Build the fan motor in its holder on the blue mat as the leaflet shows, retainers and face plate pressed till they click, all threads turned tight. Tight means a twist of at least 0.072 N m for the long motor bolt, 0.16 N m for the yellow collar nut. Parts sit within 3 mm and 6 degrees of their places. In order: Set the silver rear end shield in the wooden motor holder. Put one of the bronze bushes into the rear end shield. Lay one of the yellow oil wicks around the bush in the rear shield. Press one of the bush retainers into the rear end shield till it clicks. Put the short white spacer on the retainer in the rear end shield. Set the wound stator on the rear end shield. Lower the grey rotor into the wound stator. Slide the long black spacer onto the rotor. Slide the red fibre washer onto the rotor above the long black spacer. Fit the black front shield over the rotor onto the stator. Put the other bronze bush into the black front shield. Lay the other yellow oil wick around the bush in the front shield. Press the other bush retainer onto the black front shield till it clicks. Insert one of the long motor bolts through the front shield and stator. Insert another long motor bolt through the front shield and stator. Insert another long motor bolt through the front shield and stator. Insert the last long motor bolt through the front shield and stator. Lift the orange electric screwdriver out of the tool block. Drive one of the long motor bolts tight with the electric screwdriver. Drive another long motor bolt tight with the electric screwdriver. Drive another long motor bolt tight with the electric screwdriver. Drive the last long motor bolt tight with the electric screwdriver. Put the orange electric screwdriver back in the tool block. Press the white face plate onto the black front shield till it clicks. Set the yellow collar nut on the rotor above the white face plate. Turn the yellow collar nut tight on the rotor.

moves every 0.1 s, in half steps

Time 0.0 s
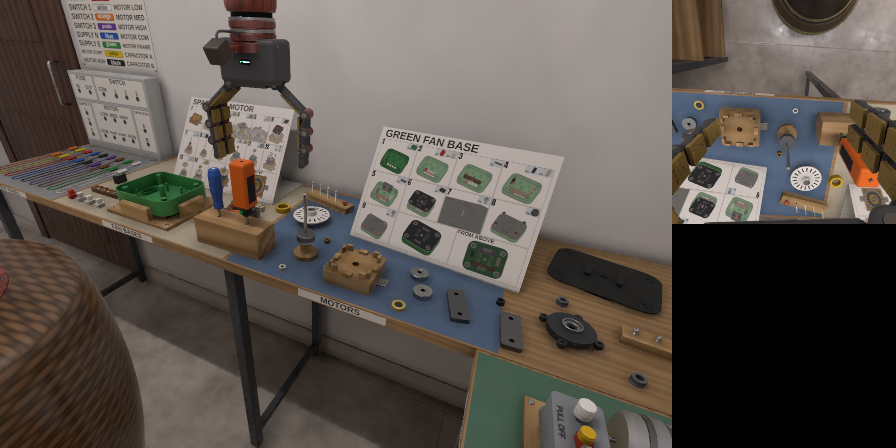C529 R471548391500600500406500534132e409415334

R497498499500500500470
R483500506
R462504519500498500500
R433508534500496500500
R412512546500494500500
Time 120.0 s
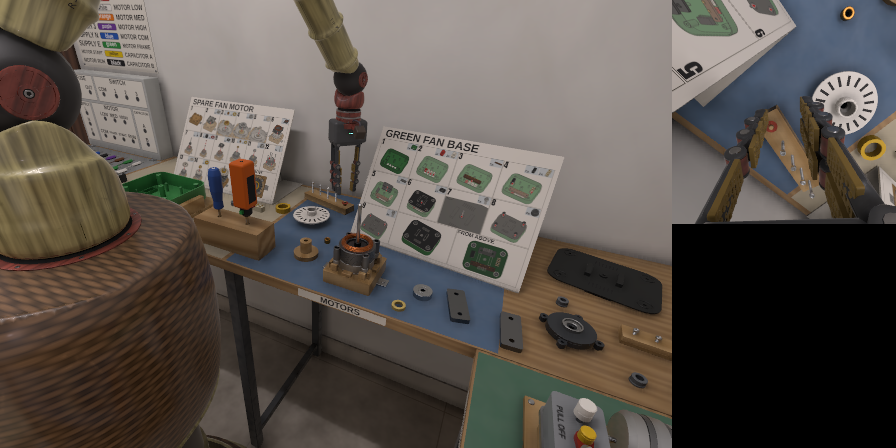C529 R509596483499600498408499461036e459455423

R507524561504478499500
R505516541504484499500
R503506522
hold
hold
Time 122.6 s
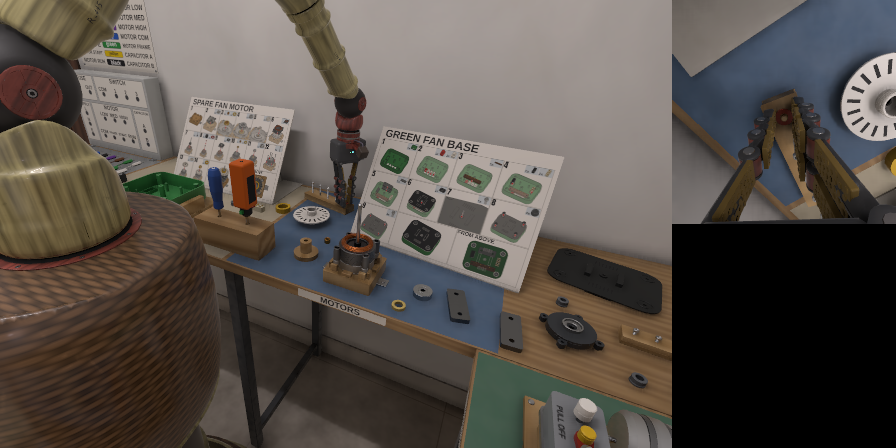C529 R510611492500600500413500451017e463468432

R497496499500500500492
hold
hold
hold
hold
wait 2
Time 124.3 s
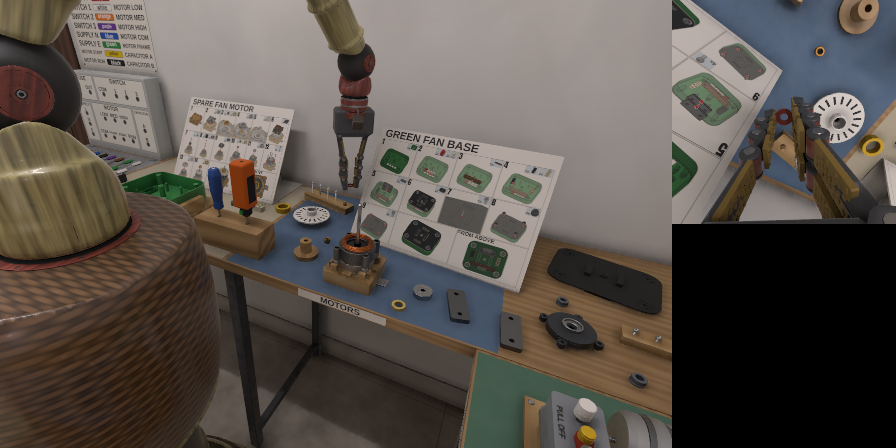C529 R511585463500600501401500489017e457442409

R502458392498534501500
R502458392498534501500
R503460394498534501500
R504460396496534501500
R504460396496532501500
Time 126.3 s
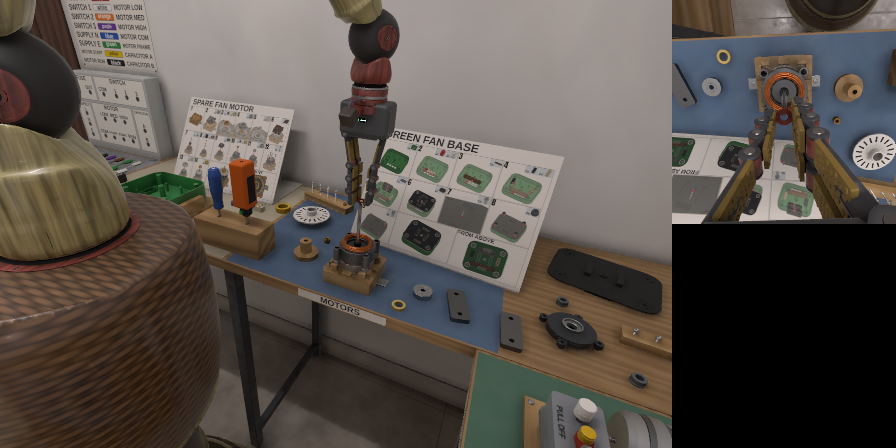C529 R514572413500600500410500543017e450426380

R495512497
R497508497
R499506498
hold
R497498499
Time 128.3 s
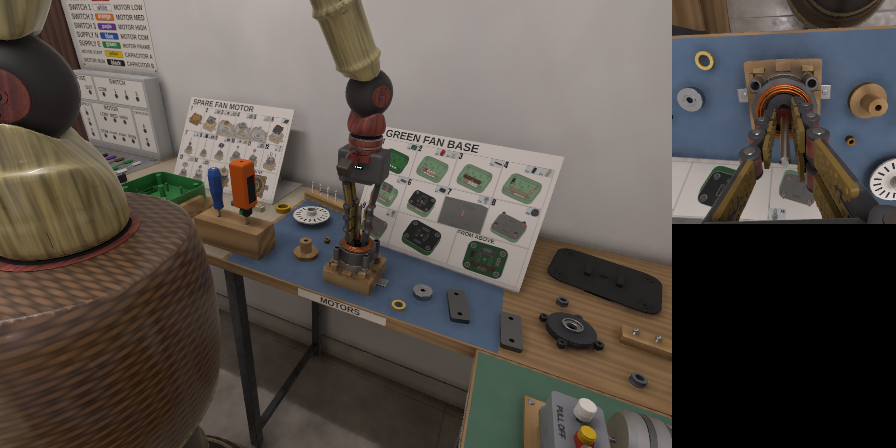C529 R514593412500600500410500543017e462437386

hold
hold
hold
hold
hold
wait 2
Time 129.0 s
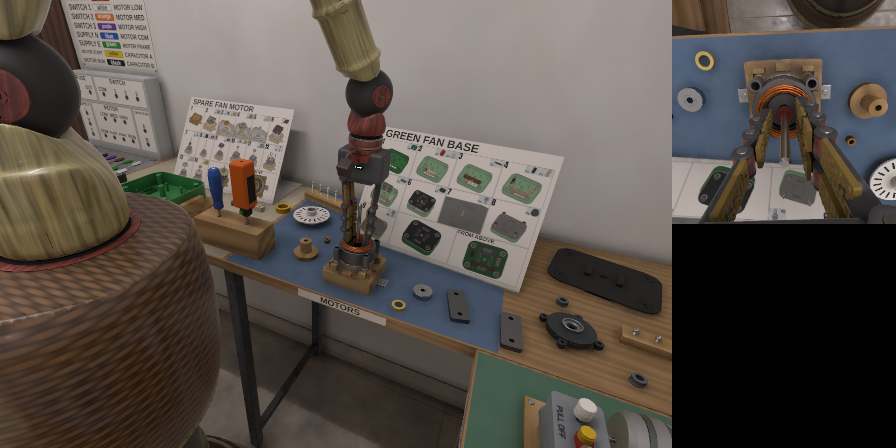C529 R514593412500600500410500543027e462437386

R497472499
R497442499
R497408499
R499392498500500500540
R515390493500496500540
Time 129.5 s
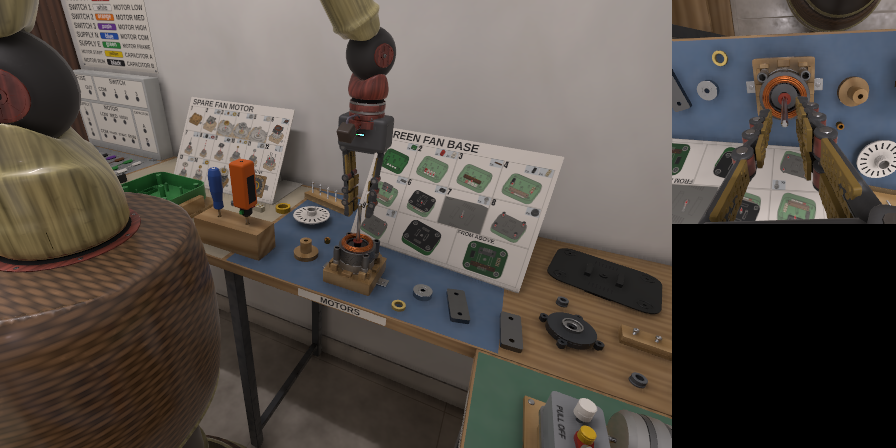C529 R514575412500600500410500543027e453429381

R535404484500494500540
R566444470500492500540
R591488457501490502540
R603524454499490503540
R605538453498490501540
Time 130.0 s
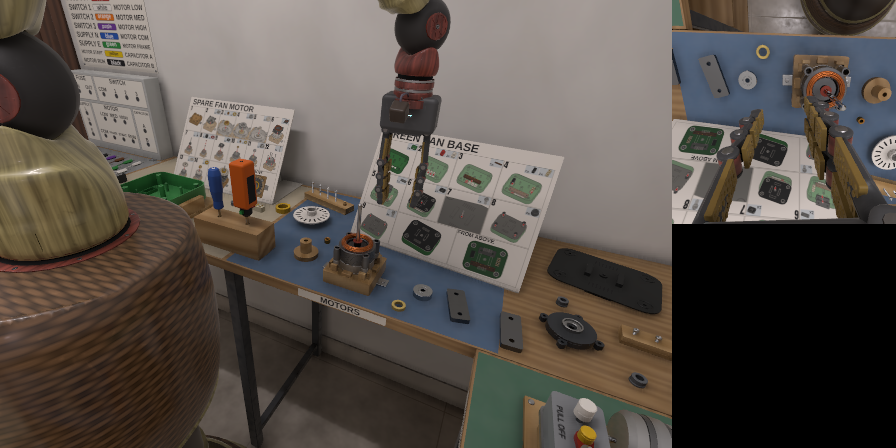C529 R534569404499600500407499536051e458429377

R599542455499490498540
R594544454499488498540
R594544454499488496538
R598546453499490496500
R598546453501490496500
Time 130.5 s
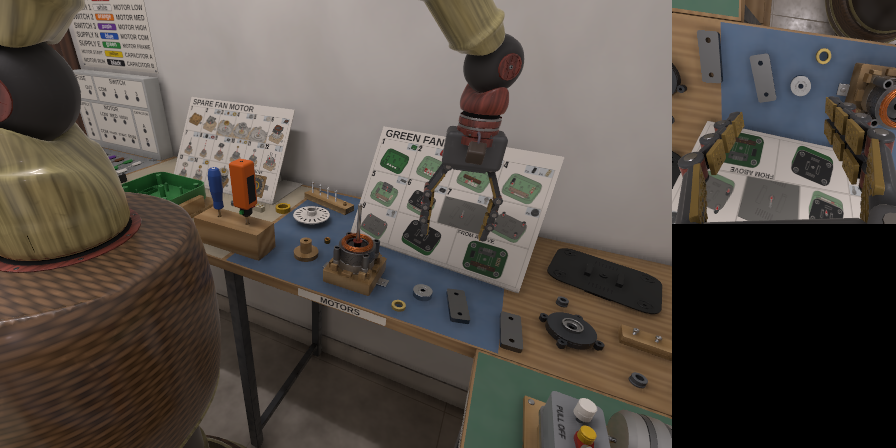C529 R559581393499600500404499527095e479443375

R598546453501490497500
R599546455501490497500
R599544455499490496500
R597546456499490496500
R597544456499490496500
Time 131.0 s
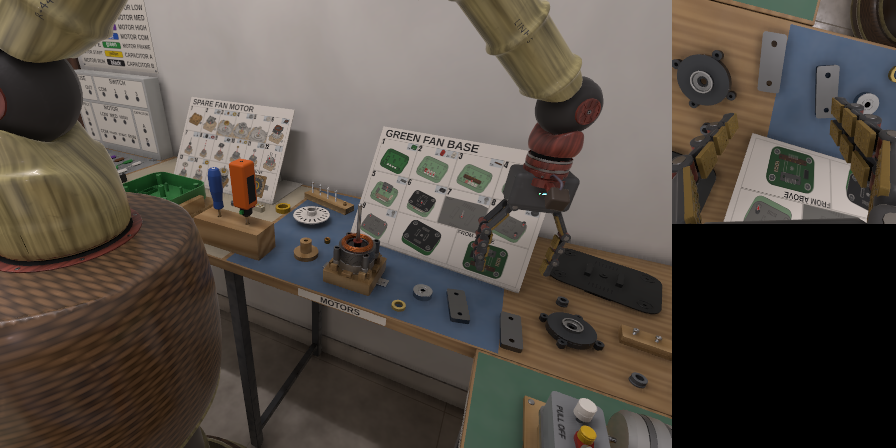C529 R585593382498600500402498518102e497462371

R597546456501490496500
R595544456501490496500
R586542459499490496500
R575534465499492496500
R555526474501494496500
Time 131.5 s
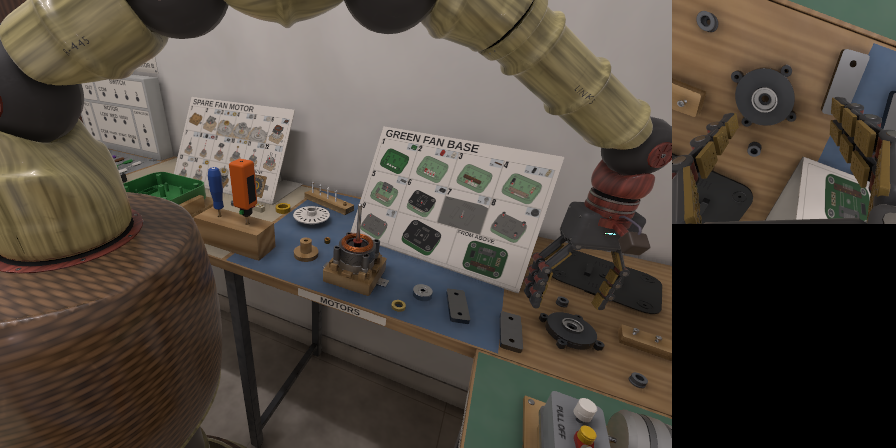C529 R607604372499600500400499510102e511486366

R540516481501496496500
R520508489
R505500496
hold
R496494499500500500500
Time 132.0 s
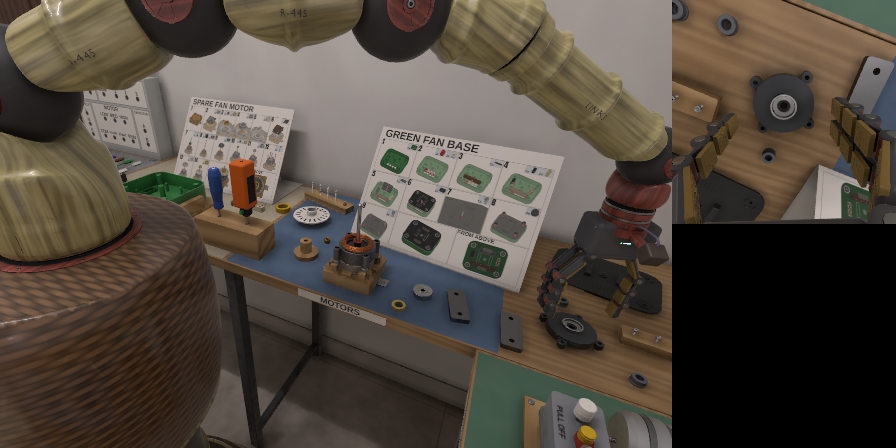C529 R611606370500600500400500509102e514493364

hold
R497498499
hold
R497508497499496498500
R498526494499490498500
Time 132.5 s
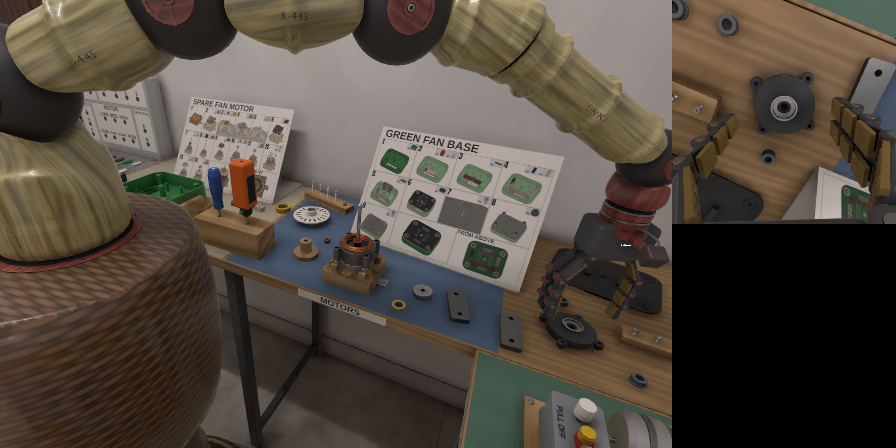C529 R611607370500600500400500507102e514494364

R496540495500490500500
R499542496
R499530498
R496518499
R496504499
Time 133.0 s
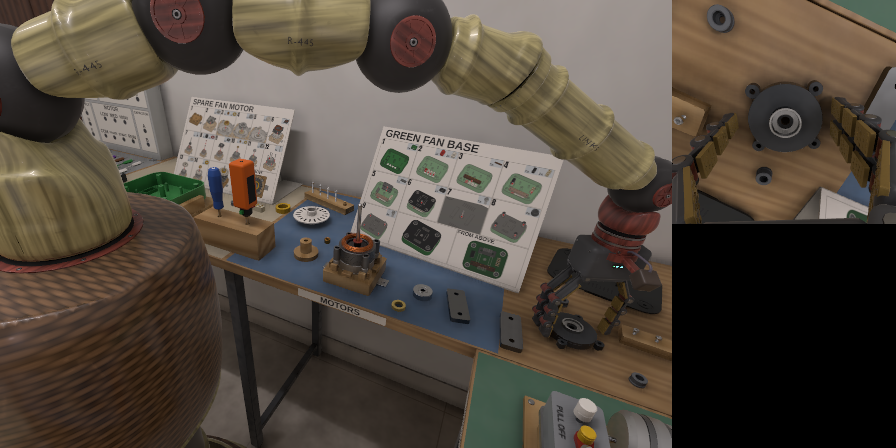C529 R611616369500600500400500503102e515502364

hold
hold
R497496499500500500470
hold
hold
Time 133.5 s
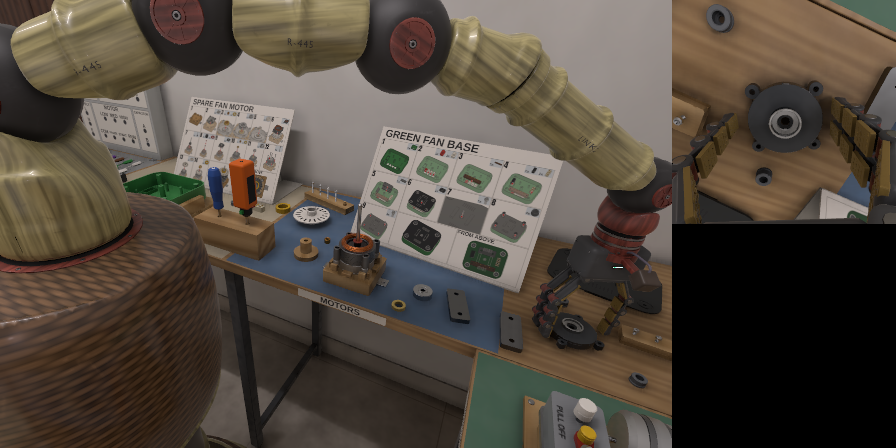C529 R611616369500600500400500503102e515502364

hold
hold
hold
hold
hold
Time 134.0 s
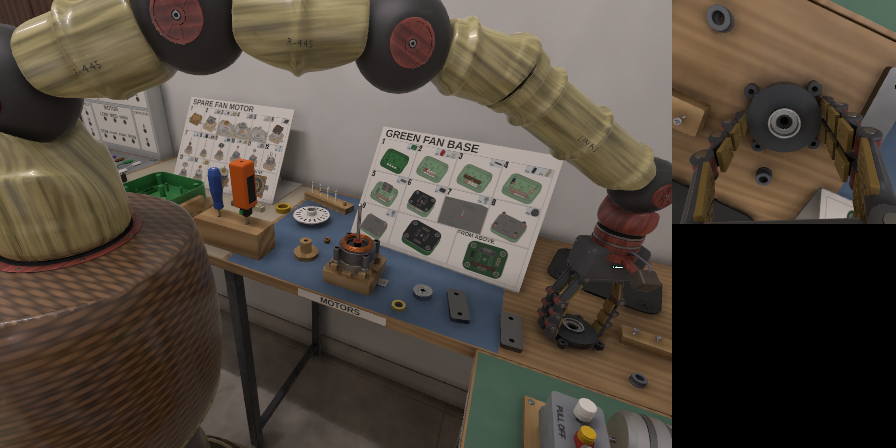C529 R611616369500600500400500503079e515502364

hold
hold
hold
R496496499500500500490
hold
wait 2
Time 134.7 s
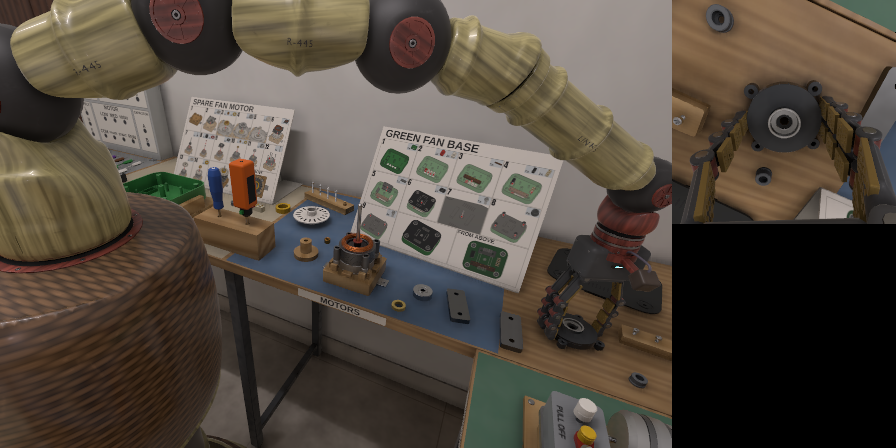C529 R611616369500600500400500503078e515502364

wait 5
R496496499
hold
hold
R496470499
R492442501
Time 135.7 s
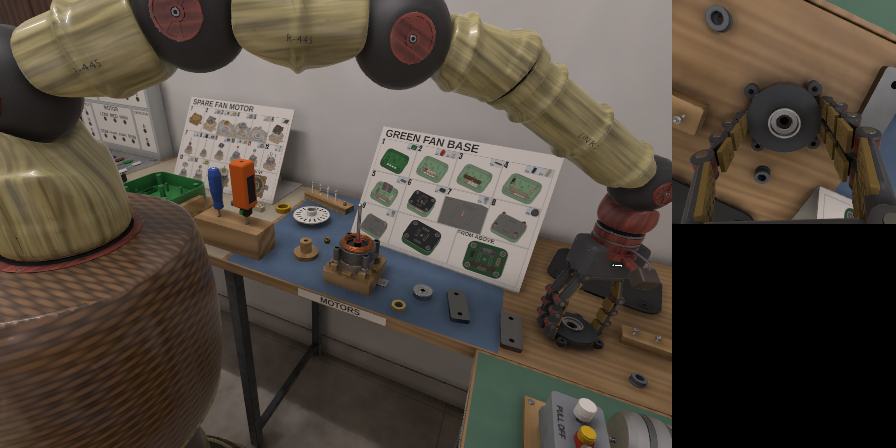C529 R611614370500600500400500503078e515501364

R479412507501504497500
R455404517500508500500
R432410529500512500500
R416424538501512502500
R404444542501512502500
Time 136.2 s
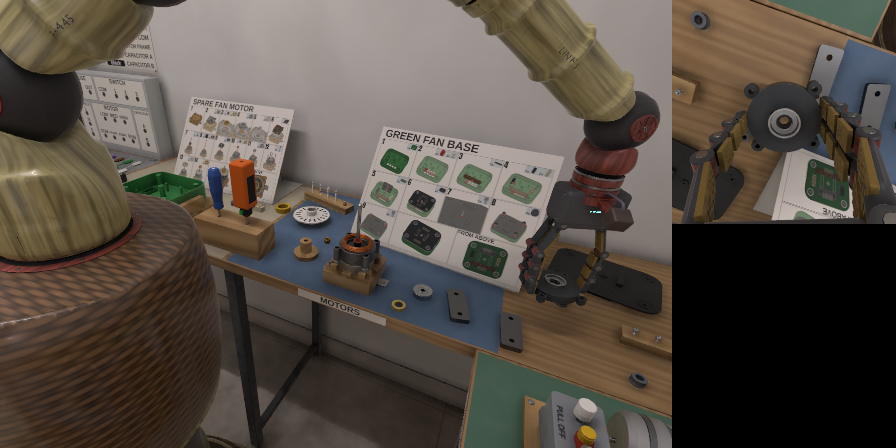C529 R597593376501600500401501511078e505474367

R403452544499512503500
R399458546499512504500
R397460546501512504500
R395462547501512502500
R395462547501512502500
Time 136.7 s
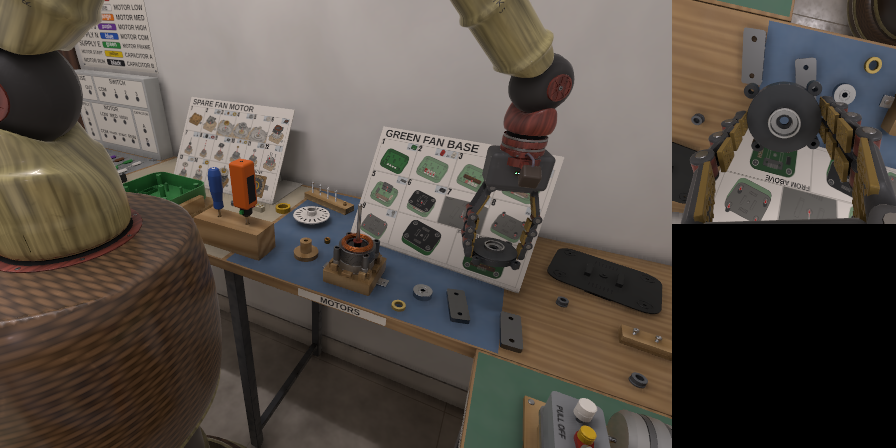C529 R572584388501600500402501522078e489452372

R397462546501510502500
R397462546501510504500
R397462546501512504500
R398462548501512502500
R398462548501512502500
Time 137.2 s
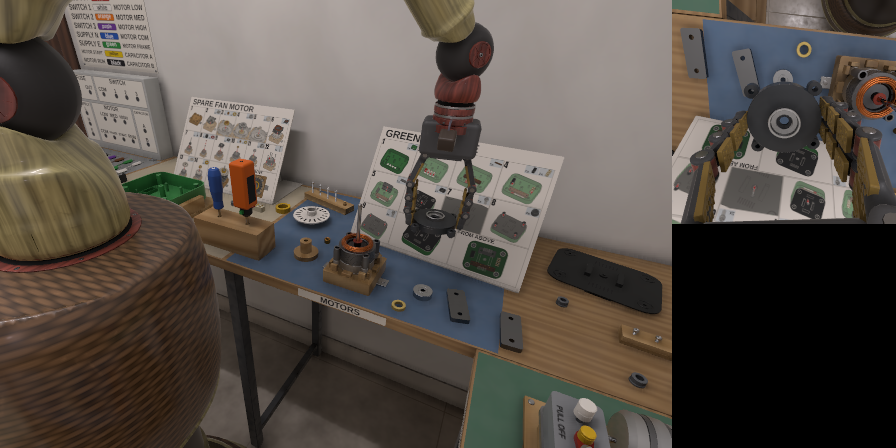C529 R546575400501600500405501531078e471437376

R397462546499512503500
R397464546501512502500
R399468546501512502500
R407476543501510504500
R421484536501508504500
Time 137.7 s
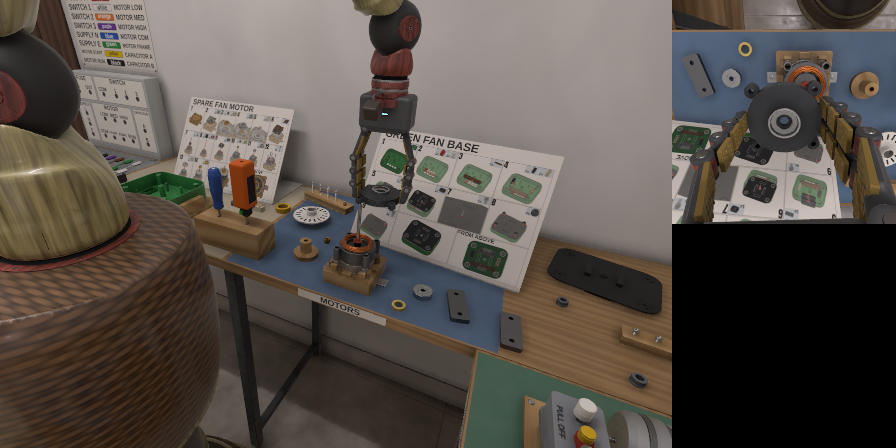C529 R523568411501600500408501540078e453427379

R444496527501506502500
R461506517501506502500
R480508509
hold
hold
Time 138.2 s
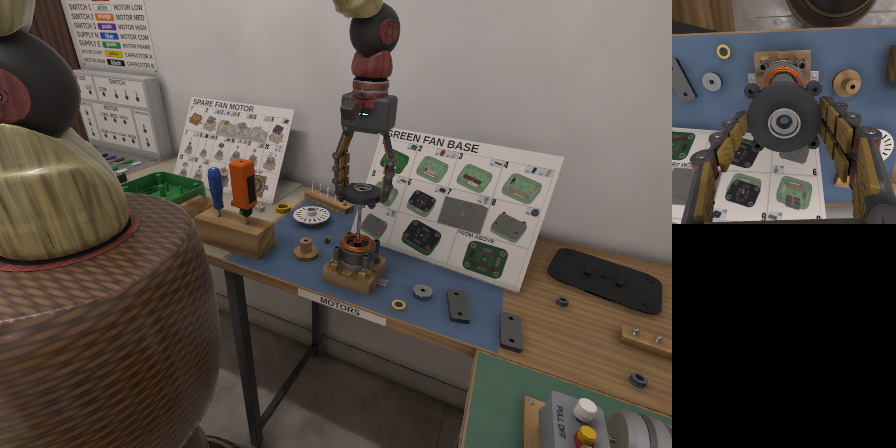C529 R515570415500600500410500543078e449426380

hold
R496494499
hold
R497498497
R494510487
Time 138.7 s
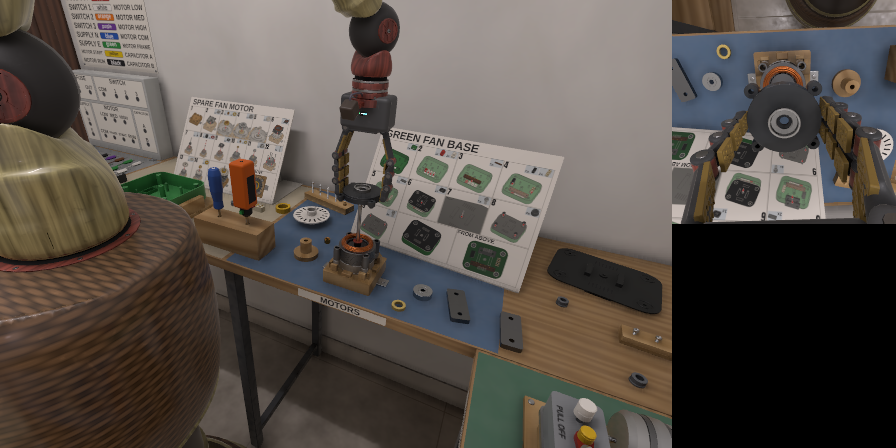C529 R515569415500600500410500543078e449426380

R489520480
R491522484
R496518493
R497512499
R497510499
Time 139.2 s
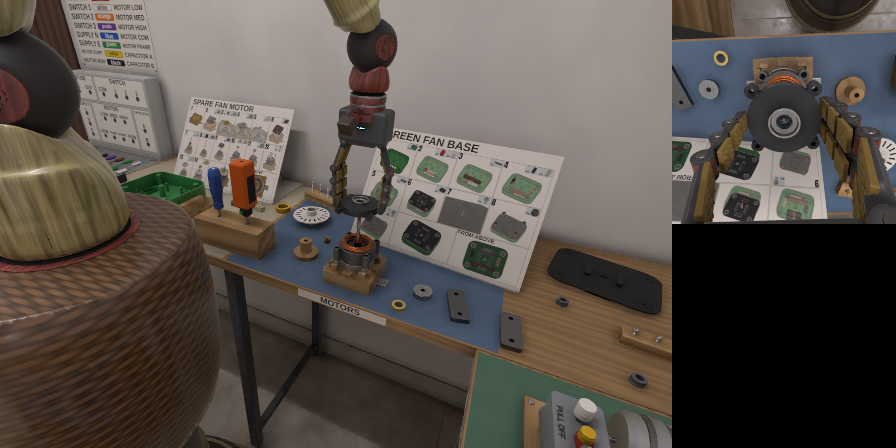C529 R514575412500600500410500543078e451428380

R497506499
R495506497
R497502499
hold
hold
hold
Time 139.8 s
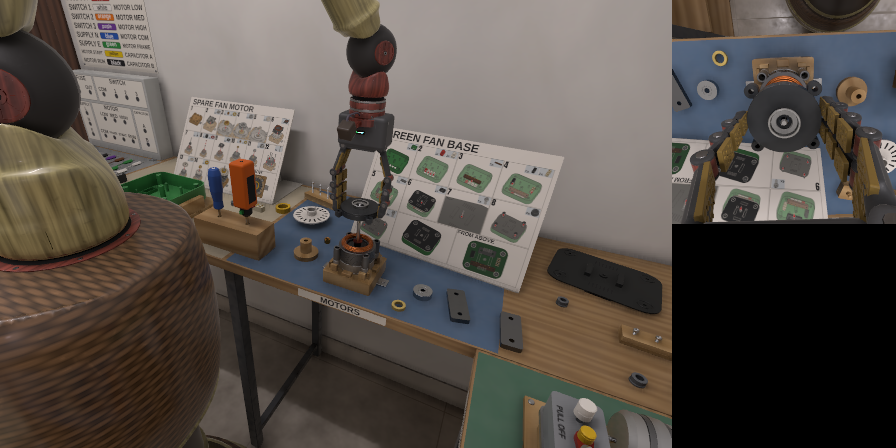C529 R514577412500600500410500543078e452428381

R497510499
R497526499
R496538499
R497538499
R497538499
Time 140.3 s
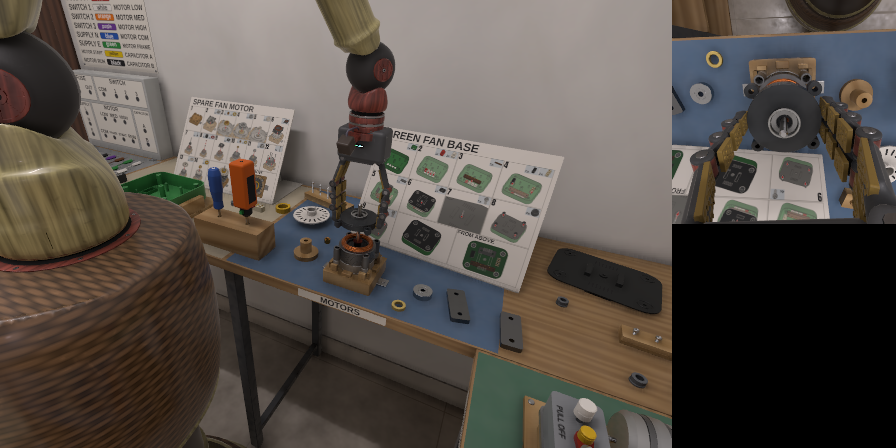C529 R514584412500600500410500543078e456432383

R495538497
R496536499
R497530499
R497522499
R497512499
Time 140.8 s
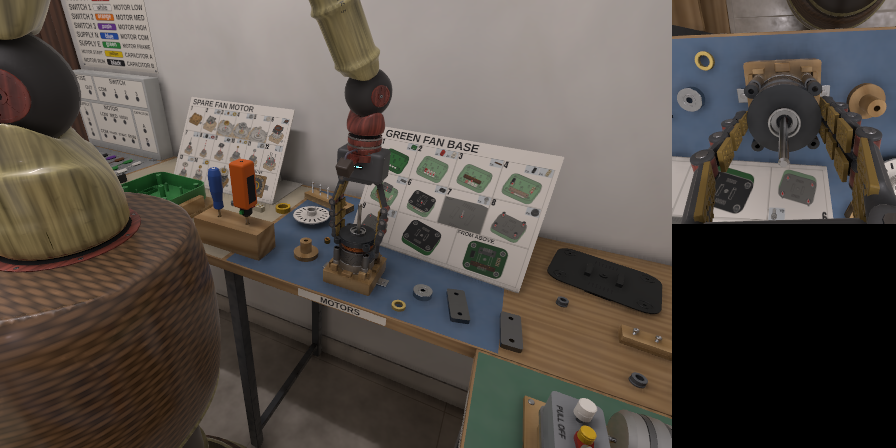C529 R514593412500600500410500543078e461437385

hold
R497498499
hold
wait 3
R499496498
hold
